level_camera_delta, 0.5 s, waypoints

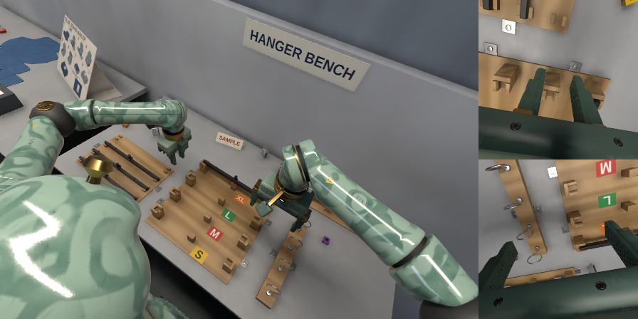R 158 502 250, 0 100 0, -84 0 54, 110. L -141 635 514, 1 100 1, 54 -1 84, 32. Base. Camera 751, 11 76 64, 99 -14 0

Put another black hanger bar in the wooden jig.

R500500500500500500500 L322561539500500501500 B500500500
